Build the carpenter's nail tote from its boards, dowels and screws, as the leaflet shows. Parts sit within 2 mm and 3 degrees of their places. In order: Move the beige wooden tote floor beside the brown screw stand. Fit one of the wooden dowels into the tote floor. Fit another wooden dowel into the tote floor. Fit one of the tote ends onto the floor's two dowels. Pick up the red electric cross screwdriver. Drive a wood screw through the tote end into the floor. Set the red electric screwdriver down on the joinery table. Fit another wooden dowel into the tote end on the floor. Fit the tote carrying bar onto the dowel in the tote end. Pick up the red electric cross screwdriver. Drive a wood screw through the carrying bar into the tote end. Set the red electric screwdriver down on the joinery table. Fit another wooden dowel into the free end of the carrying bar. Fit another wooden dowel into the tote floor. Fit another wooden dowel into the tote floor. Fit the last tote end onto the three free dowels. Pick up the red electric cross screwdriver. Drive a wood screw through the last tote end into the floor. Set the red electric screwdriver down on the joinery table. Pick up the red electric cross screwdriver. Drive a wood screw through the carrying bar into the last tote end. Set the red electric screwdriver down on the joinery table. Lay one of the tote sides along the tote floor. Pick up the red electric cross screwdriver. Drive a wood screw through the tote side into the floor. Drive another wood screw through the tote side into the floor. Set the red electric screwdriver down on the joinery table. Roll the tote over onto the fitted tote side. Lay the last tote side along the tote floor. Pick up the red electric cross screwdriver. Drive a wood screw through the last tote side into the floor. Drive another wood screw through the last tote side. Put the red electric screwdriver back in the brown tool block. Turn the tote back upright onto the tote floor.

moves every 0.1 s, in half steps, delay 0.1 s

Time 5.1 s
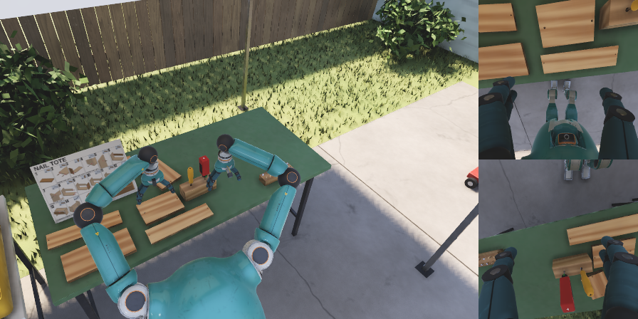C542 R494765504500600500408500460126t500425646i512574647m488574647e560730479 L420765482500600500591500540126t500575645i512426647m488426647e380725422

hold
R500494500e499506506 L500494500e497504504
R500480498e495512517 L500480498e494506511
R500466498e494506521 L500464498502500500500e496498513
R500452498502500500500e490498521 L500452500e500486512
R500442498e485490518 L500442498e506478511
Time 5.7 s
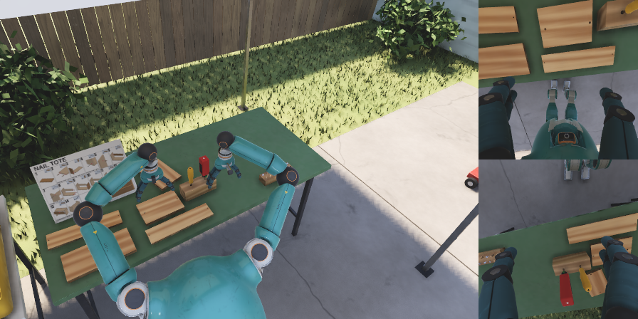C542 R494757503499600501408500460126t500425646i512574647m488574647e559731483 L420758481500600501591500540126t500575645i512426647m488426647e379724424

R500448500e488482510 L502448498e507474507
R500458500e493472503 L502458500e506472503
R500460500500500500500e499462496 L500460500e504470501
R502458498e499456492 L500456498e506468501
R500458500e499458492 L500458500e508468499
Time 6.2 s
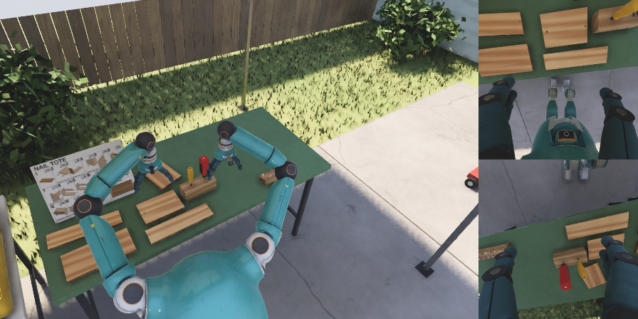C542 R494744503499600502408500460126t500425646i512574647m488574647e557722484 L421744481500600501591500540126t500575645i512426647m488426647e381716425

R500466502e497462493 L500466502e506472499
R499478504e499466494 L499478504e504478499
R497494504498500500500e501478496 L499494504498500500500e502490502
R498504502 L497506504e499504504
R500504502
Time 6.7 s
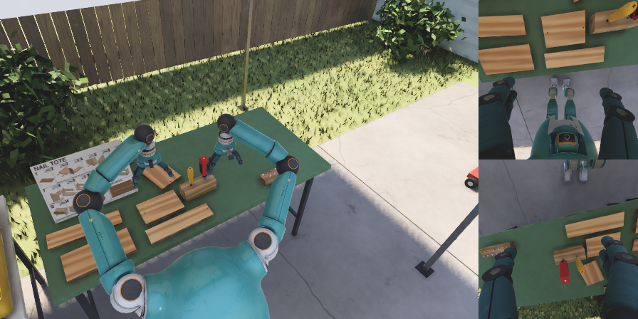C542 R493739504499600501408500460126t500425646i512574647m488574647e557715482 L420740482500600500591500540126t500575645i512426647m488426647e382711425

hold
R500492498500500500500
R500496498
hold
L504500501501502496500
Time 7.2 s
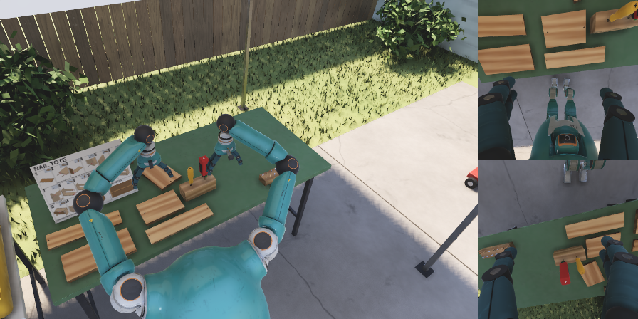C542 R494740504500600500408500460126t500425646i512574647m488574647e557716483 L420740482500600500591500540126t500575645i512426647m488426647e382712425

L513504498499504492500
L519508497498504486500
L525508496499506480500e489508496
L531508495500508476500e485508493
L538508494499508469500e483516495
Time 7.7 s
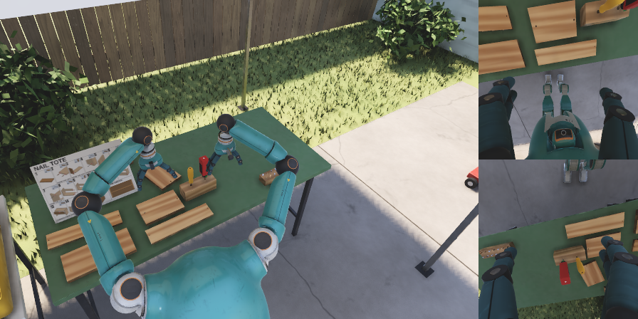C542 R494740504500600500408500460126t500425646i512574647m488574647e557716483 L426742481515599499592486536126t500575645i512426647m488426647e380714425

L544506491498508463500e479522494
L549502488497508457500e477524494
L553492485496508451500e473530491
L556482483497506447500e471530489
L556472483496502442500e470532487
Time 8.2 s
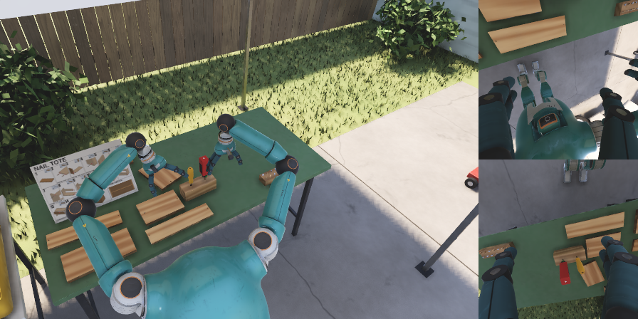C542 R494740504500600500408500460126t500425646i512574647m488574647e557716483 L441741478553585495581450530126t500575645i512426647m488426647e373721423

L552458482494500438500e469532482
L545448483493496434500e467538482
L537432486491492432500e465540478
L524424492488488429500e466542476
L507412497486484429500e465536470
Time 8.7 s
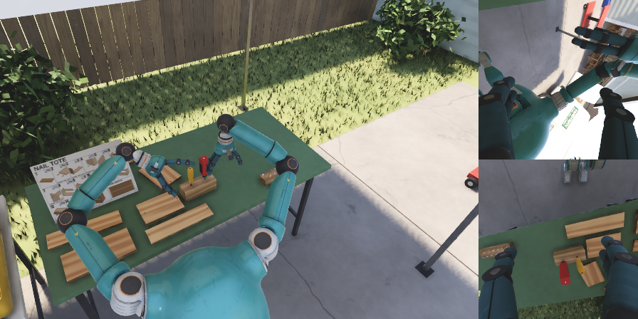C542 R494739504500600500408500460126t500425646i512574647m488574647e557716483 L453724474592538496537415538126t500575645i512426647m488426647e364731417

L489412506480480428500e465542468
L471412517476476429500e467544468
L451416528471470430500e468542464
L432428539467468433500e467540458
L417444547460466436500e469536454
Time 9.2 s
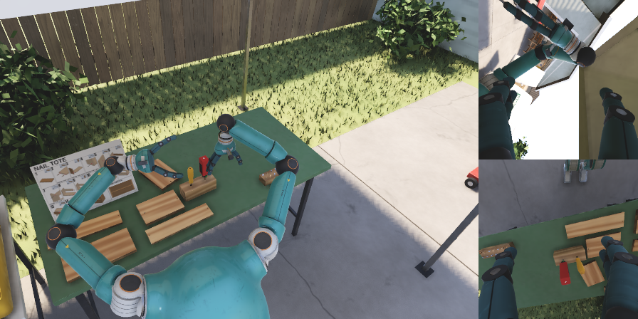C542 R494740504500600500408500460126t500425646i512574647m488574647e557716483 L443700480595476519469424557126t500575645i512426647m488426647e355741407

R500500500 L405468555454464439500e472536453
L400490560449462445500e475532455
L400516562443464452500e477528456
L404532561439468455500e482518460
L415544559434470458500e487506467
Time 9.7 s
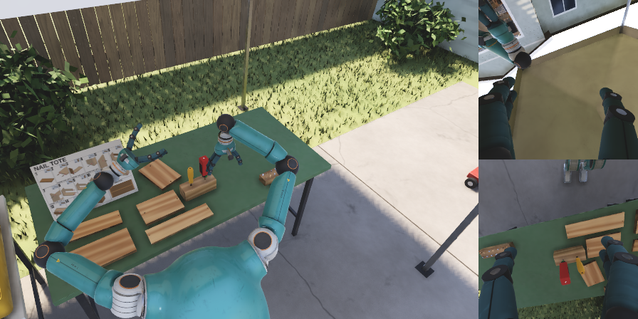C542 R494740504500600500408500460126t500425646i512574647m488574647e557716483 L416699497563457565424482562126t500575645i512426647m488426647e349748395

L427554557429474462500
L437564548425480463500
L441574537422482460500e494482485
L440586518419482454500e493486481
L436604497416482447500e492490474
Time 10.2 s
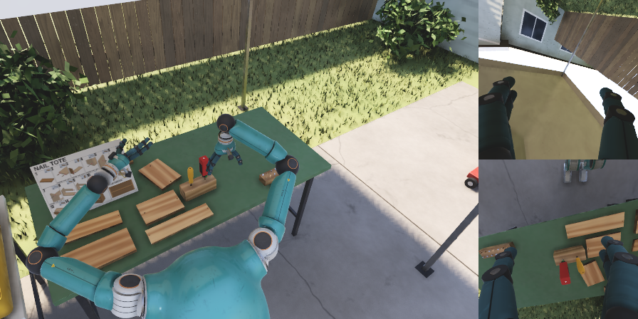C542 R494740504500600500408500460126t500425646i512574647m488574647e557716483 L398719508537496593420550534126t500575645i512426647m488426647e347745390

L431612476415480441500
L432616456415476437500
L435616438416472435500
L446606426420468436500
L457592418423468438500
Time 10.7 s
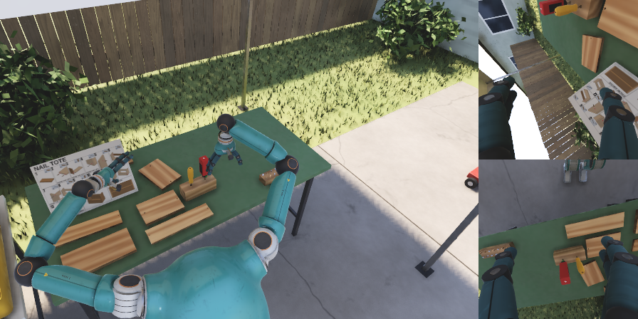C542 R494740504500600500408500460126t500425646i512574647m488574647e557716483 L380750495529547583466586463126t500575645i512426647m488426647e344742377

L468578411429468443500
L479564411434470448500
L487552412439472455500e499492461
L494540418444474460500e499496469
L499528425449476467500
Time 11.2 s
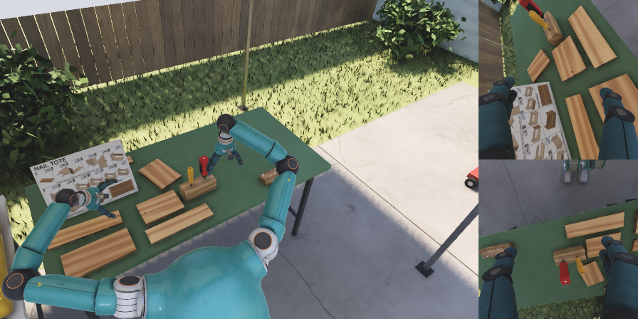C542 R494739504500600500408500460126t500425646i512574647m488574647e557716483 L376767470539573556520553417126t500575645i512426647m488426647e344739365

L500520431456480472500
L502512440462484475500
L504508450467486478500
L503504460474490483500
L503502470482492489500
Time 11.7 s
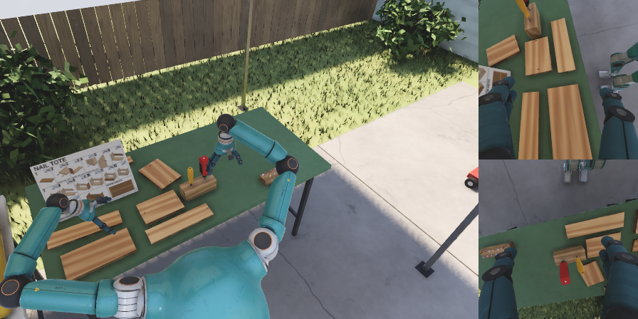C542 R494740504500600500408500460126t500425646i512574647m488574647e557716483 L377771454549579537541516410126t500575645i512426647m488426647e344736359

L501502480487494494500
L502502488492498497500
L501500496
hold
L500500502500500500500
hold
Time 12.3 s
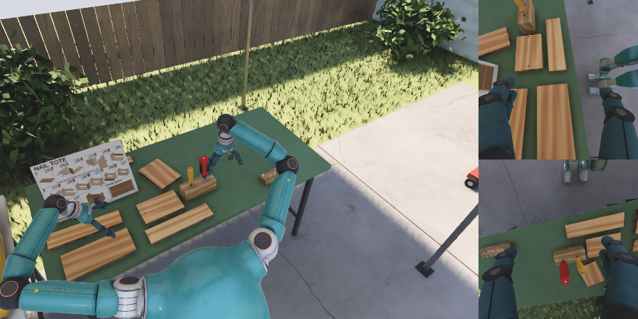C542 R494740504500600500408500460126t500425646i512574647m488574647e557716483 L377771451551580533544509411126t500575645i512426647m488426647e345735358

L500500500 B500499501
B501497508
B503493519
B505488531
B507484541
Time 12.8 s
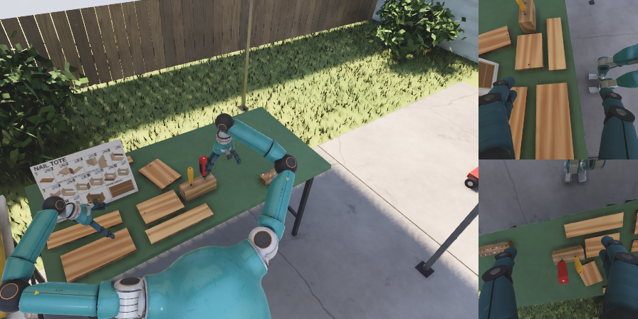C542 R490739505500600500410500457126t500425646i512574647m488574647e553716488 L376771448549580535547509412126t500575645i512426647m488426647e348735353

B509480551
B510477560
B511475567
B512473572
B513471576
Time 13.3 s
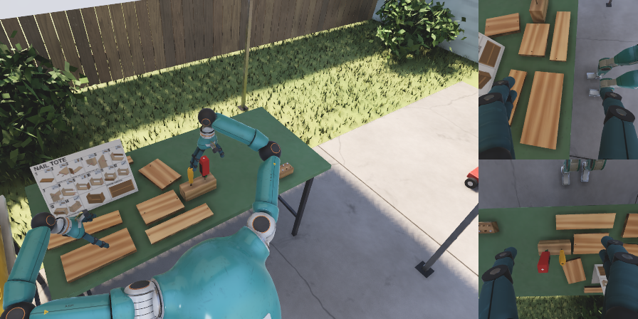C542 R470740513500600500421500438126t500425646i512574647m488574647e533716511 L370771433541580545565509425126t500575645i512426647m488426647e364735333

B514471578
B514471578
B513471576
B512473573
B512475567
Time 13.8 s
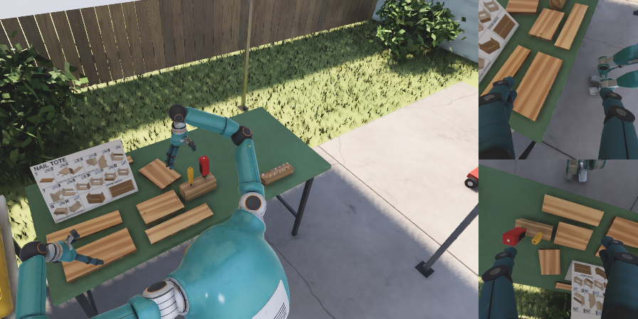C542 R440740516500600500442500418126t500425646i512574647m488574647e502716533 L368771411526580555584509446126t500575645i512426647m488426647e391735313

B510477560
B508480551
B507484541
B505489531
B503493519
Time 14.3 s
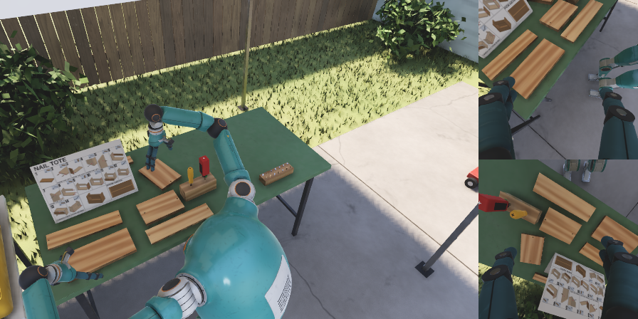C542 R420740514500600500459500409126t500425646i512574647m488574647e479716541 L370771397515580559593509464126t500575645i512426647m488426647e410735305

B501497508
hold
hold
hold
hold
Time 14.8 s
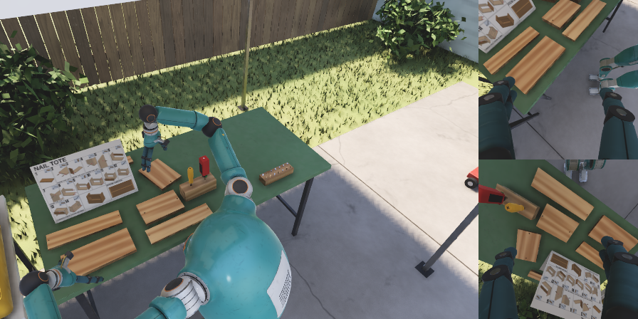C542 R418740513500600500462500408126t500425646i512574647m488574647e478716542 L370771394514580559594509466126t500575645i512426647m488426647e411735305

hold
L495510515495504503500t500497501i500502501m500502501
L490524533489510504500t500487504i500510503m500510503
L485540552485516508500t500496501i500503501m500503501
L480552568480522511500t500486504i500511503m500511503
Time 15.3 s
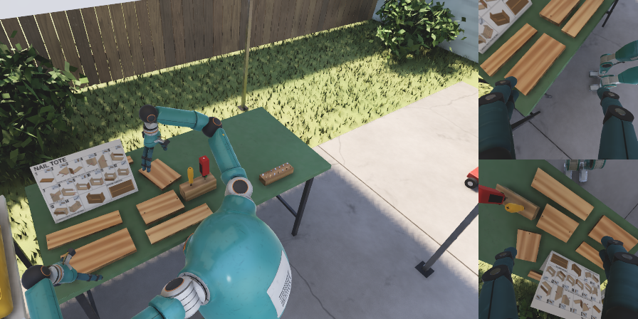C542 R418740513500600500462500408126t500425646i512574647m488574647e478716542 L368776401515584552591510459118t500567648i512432648m488432648e404741312

L477556575476524510500t500501500i500499500m500499500
L477556577476524512500t500491502i500507502m500507502
L479558578476524512500t500505498i500496499m500496499
L479558578476524512500t500496500i500504500m500504500
L479558578476524512500t500510496i500494497m500494497
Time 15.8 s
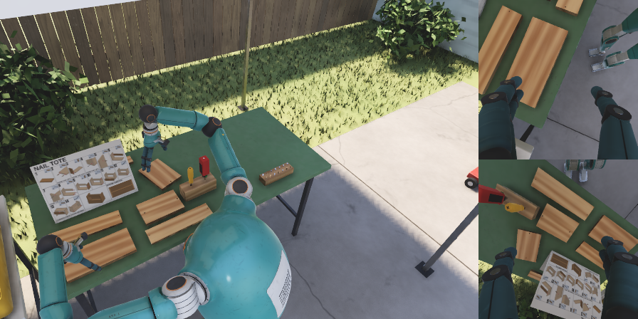C542 R418740513500600500462500408126t500425646i512574647m488574647e478716542 L362792421516595528578506437113t500564649i512434649m488434649e387750340

L479558578478524512500
L479558578478524512500
L479558578477524514500
L479558576477522514500e504502620
L480554570478520512500
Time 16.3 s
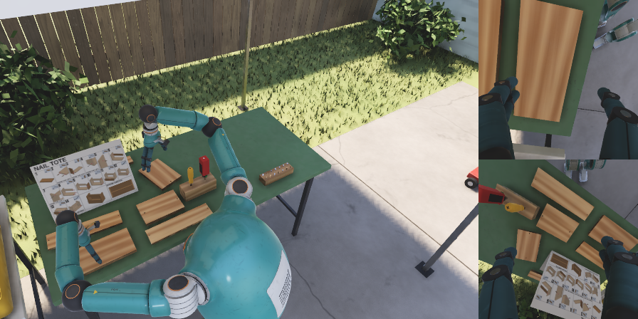C542 R418740513500600500462500408126t500425646i512574647m488574647e478716542 L356808441509600504562497421125t500572645i512430647m488430647e384753372

L485542554484516509500
L490530537489512506500
L493514519
L499504506500502502500
L500500500
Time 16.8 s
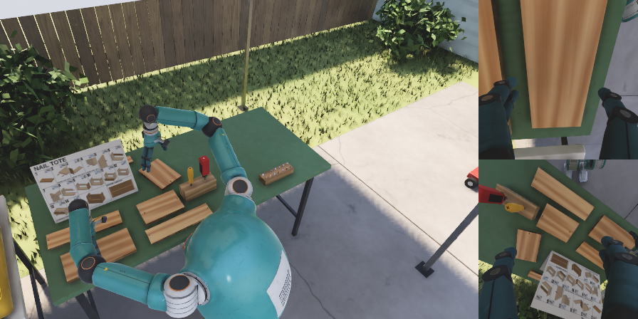C542 R418740513500600500462500408126t500425646i512574647m488574647e478716542 L353814449504600493554492416126t500572645i512430647m488430647e387754388

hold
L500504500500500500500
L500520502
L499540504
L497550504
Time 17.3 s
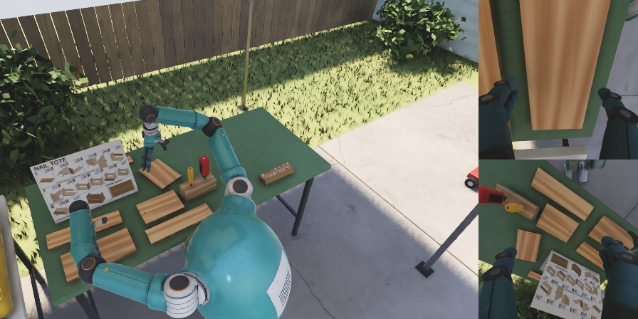C542 R418740513500600500462500408126t500425646i512574647m488574647e478716542 L353819450504600494554492416126t500572645i512430647m488430647e387757389

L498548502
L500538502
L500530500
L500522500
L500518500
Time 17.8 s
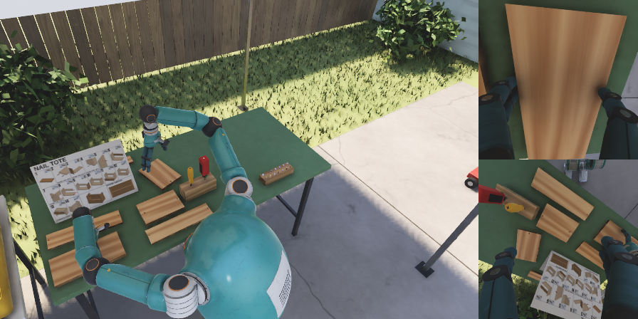C542 R418739513500600500462500408126t500425646i512574647m488574647e478716542 L352828450504600494554492416126t500573645i512430647m488430647e389761391

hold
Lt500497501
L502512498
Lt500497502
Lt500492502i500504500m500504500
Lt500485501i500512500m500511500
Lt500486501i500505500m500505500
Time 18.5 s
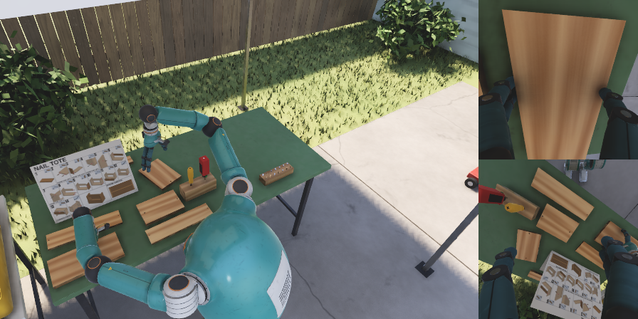C542 R418740513500600500462500408126t500425646i512574647m488574647e478716542 L353828450505600492554490416125t500573645i512431647m488431647e389762392

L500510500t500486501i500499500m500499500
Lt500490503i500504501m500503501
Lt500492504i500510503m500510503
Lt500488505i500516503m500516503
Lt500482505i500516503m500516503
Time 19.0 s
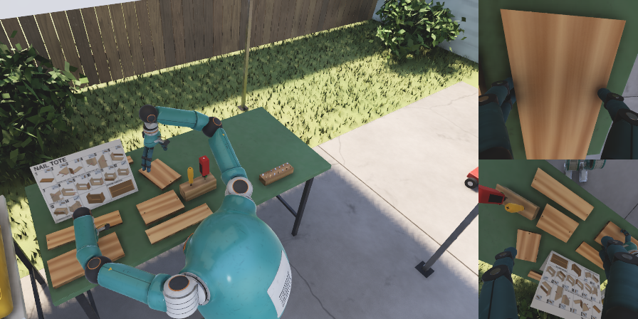C542 R418740513500600500462500408126t500425646i512574647m488574647e478716542 L353829450505600492554491416123t500572644i512431646m488432646e389762392

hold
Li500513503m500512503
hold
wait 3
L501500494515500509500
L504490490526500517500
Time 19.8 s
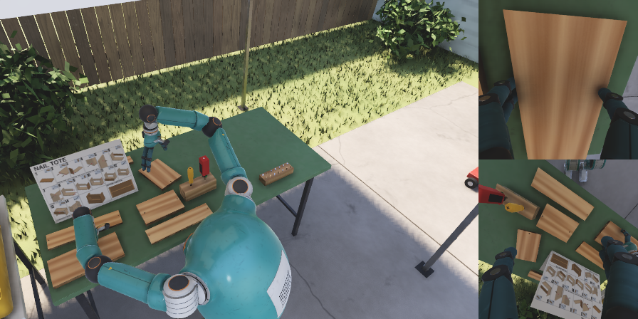C542 R418740513500600500462500408126t500425646i512574647m488574647e478716542 L353828450504600493554491416122t500572644i512433646m488433647e388762389

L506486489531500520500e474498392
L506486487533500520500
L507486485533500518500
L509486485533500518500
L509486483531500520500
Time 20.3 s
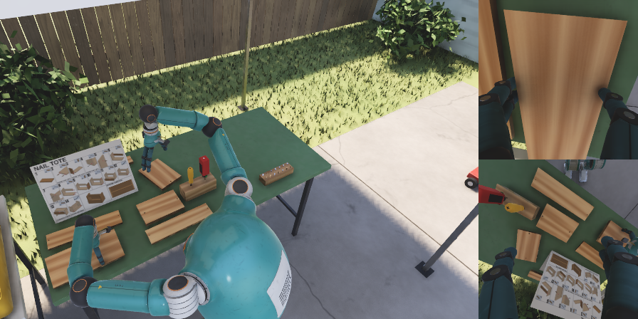C542 R418740513500600500462500408126t500425646i512574647m488574647e478716542 L354823448489598518553521418121t500572644i512434647m488434647e384761365

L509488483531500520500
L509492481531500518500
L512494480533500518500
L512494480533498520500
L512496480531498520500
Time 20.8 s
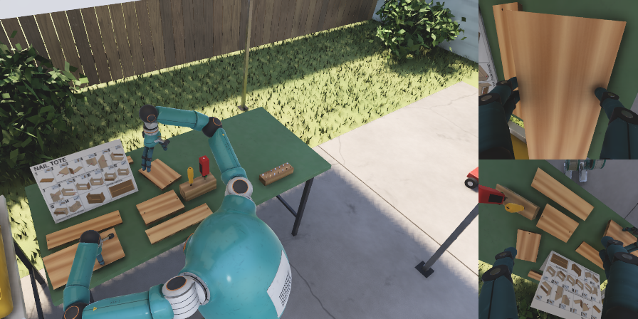C542 R418740513500600500462500408126t500425646i512574647m488574647e478716542 L356817444473587542547550427114t500566646i512435647m488435647e387763345

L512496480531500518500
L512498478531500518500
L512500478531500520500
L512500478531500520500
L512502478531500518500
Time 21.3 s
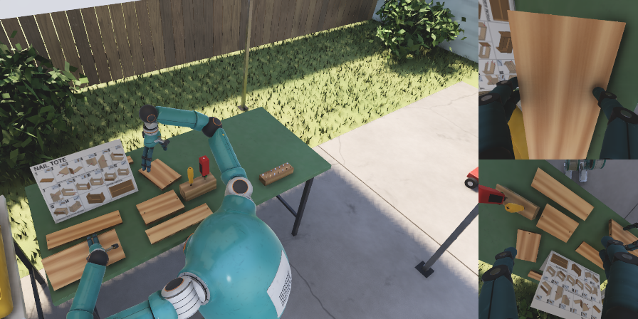C542 R418739513500600500462500408126t500425646i512574647m488574647e478716542 L360814440460568562536574443111t500564646i512436647m488436647e394768328

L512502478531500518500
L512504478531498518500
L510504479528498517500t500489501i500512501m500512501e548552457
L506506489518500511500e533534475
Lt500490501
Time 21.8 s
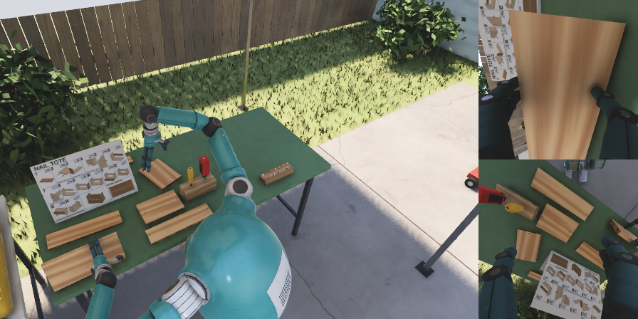C542 R418740513500600500462500408126t500425646i512574647m488574647e478716542 L363812434451544575523590462106t500560647i512437647m488437647e405778317

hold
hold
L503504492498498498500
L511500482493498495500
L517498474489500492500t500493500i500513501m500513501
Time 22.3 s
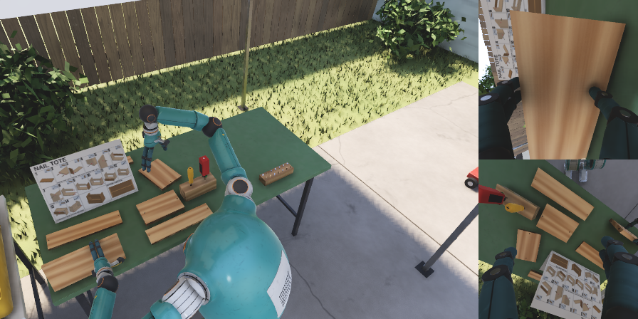C542 R418740513500600500462500408126t500425646i512574647m488574647e478716542 L364811433451544575524590463097t500553648i512439647m488439647e405775316

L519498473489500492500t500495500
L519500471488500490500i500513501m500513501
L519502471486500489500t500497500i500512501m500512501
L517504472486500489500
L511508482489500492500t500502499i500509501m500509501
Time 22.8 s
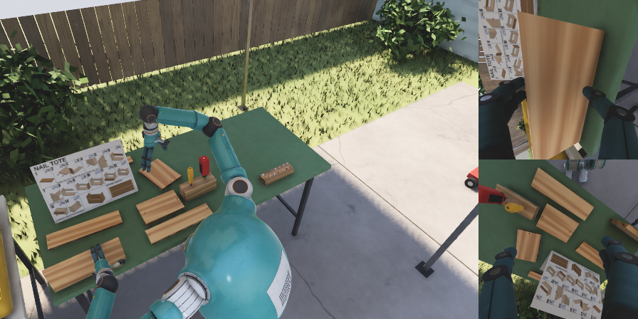C542 R418739513500600500462500408126t500425646i512574647m488574647e478716542 L368809426454554571529584454088t500547648i512443647m488442647e405765312

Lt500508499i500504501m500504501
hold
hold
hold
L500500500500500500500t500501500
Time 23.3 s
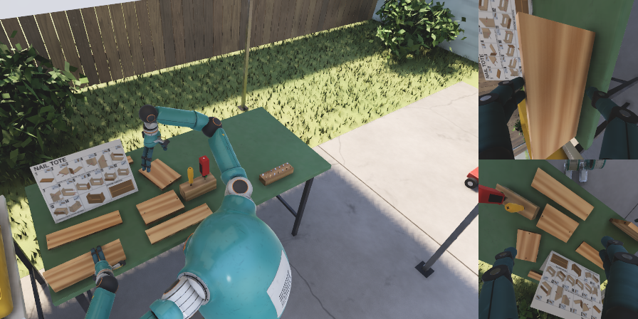C542 R418740513500600500462500408126t500425646i512574647m488574647e478716542 L369809425456556570530583452097t500554647i512441647m488440647e405763311

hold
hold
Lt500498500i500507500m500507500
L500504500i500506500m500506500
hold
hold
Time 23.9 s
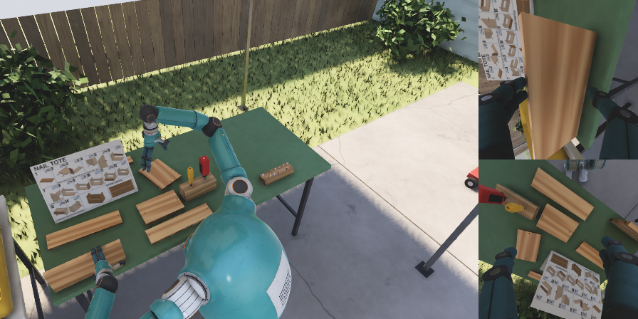C542 R418739513500600500462500408126t500425646i512574647m488574647e478716542 L369808425455556570530583453092t500553647i512444647m488444647e405763311

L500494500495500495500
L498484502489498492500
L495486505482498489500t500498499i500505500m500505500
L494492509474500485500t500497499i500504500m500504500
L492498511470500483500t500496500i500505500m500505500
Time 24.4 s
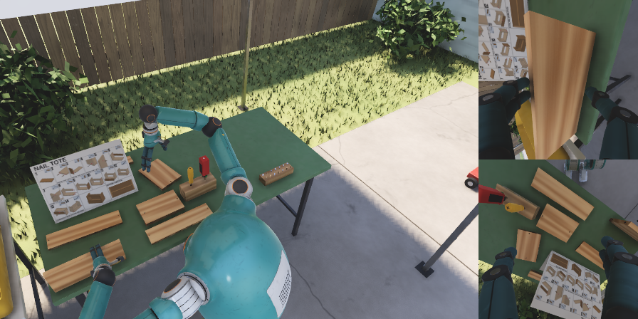C542 R418739513500600500462500408126t500425646i512574647m488574647e478716542 L368806426459567562536574444086t500551646i512449647m488448647e400758316

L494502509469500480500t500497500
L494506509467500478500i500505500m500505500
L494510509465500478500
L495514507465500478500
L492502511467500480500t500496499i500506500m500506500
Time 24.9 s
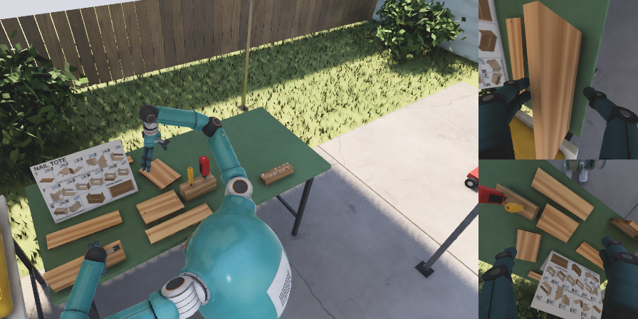C542 R418740513500600500462500408126t500425646i512574647m488574647e478716542 L367807428474588540548547426079t500548646i512452647m488452647e391754331

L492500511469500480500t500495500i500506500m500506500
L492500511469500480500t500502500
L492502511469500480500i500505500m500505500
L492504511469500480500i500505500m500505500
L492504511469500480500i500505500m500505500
